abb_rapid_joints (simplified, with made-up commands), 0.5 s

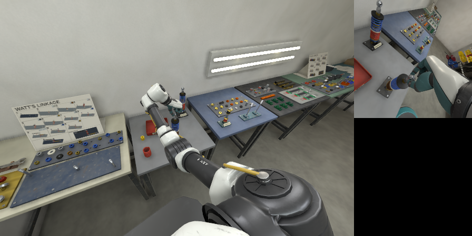R joints 46 1 65 -39 -109 79, 558 -342 304, 0 0 -100, -6 -100 0, 4, tips 15 33 125, 16 60 126, 6 44 74, -10 40 66, -21 39 59. Torso joints 438. Base. Head -32 43. Camera 64 -47 807, 62 -39 -68, -53 -85 0
MoveAbsJ [46.0,0.7,65.3,-38.8,-108.7,79.1], v10, fine, tool0;
g_MoveTo 3.5;
Set_thumb [15.0,33.4,124.5];
Set_index [15.6,60.3,125.5];
Set_middle [6.4,43.6,74.0];
Set_ring [-9.7,40.5,66.1];
Set_little [-21.4,39.4,59.5];
Set_torso [438.4];
Set_base [0.0,0.0,0.0];
Set_head [-32.1,42.9];

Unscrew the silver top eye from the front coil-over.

MoveAbsJ [32.9,8.7,92.7,-11.8,-94.3,28.9], v300, fine, tool0;
g_MoveTo 0.0;
Set_thumb [15.5,44.4,121.6];
Set_index [17.3,49.0,122.6];
Set_middle [6.4,43.7,71.6];
Set_ring [-9.7,40.5,63.6];
Set_little [-20.9,39.4,57.5];
Set_head [-32.0,42.9];
